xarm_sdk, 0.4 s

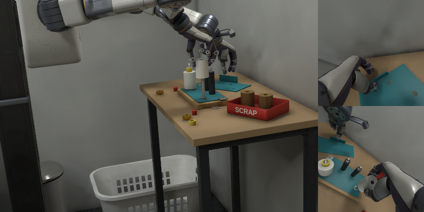R 548 -51 158, 0 0 -100, 100 1 0, 36, tips 15 20 124, 24 71 125, 5 71 125, -10 43 56, -22 42 51. L 741 208 56, 0 0 -100, -83 -56 0, 30, tips 15 -24 124, 24 -69 126, 6 -69 125, -10 -40 66, -21 -39 59. Base. Camera -4 -1795 540, 21 94 -28, 97 -24 -8
right.set_servo_cartesian([547.5, -51.0, 157.7, 179.9, -0.2, 90.4])
right.set_gripper_position(315)
right.move_thumb(15.2, 20.5, 124.0)
right.move_index(23.6, 70.8, 125.0)
right.move_middle(5.5, 71.2, 124.9)
right.move_ring(-10.2, 43.4, 55.7)
right.move_little(-22.0, 41.9, 50.7)
left.set_servo_cartesian([741.5, 207.8, 56.5, 179.9, -0.2, -56.0])
left.set_gripper_position(262)
left.move_thumb(15.2, -24.4, 124.3)
left.move_index(24.3, -69.3, 125.8)
left.move_middle(6.1, -68.8, 125.2)
left.move_ring(-9.9, -40.2, 65.9)
left.move_little(-21.3, -38.7, 59.4)
base.move(0.0, 0.0, 0.0)

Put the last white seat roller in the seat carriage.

right.set_servo_cartesian([547.7, -50.8, 104.5, 179.9, -0.2, 90.4])
right.set_gripper_position(187)
right.move_thumb(17.3, 49.7, 115.2)
right.move_index(21.8, 56.6, 121.2)
right.move_middle(5.4, 57.7, 120.1)
right.move_ring(-10.5, 42.8, 55.9)
right.move_little(-21.6, 41.9, 50.6)
left.set_servo_cartesian([741.6, 207.7, 56.7, 179.9, -0.2, -56.0])
left.move_thumb(15.3, -23.9, 124.4)
left.move_index(24.3, -69.6, 125.8)
left.move_middle(6.1, -69.1, 125.2)
left.move_little(-20.7, -38.8, 58.8)
base.move(-0.1, 0.0, 0.0)
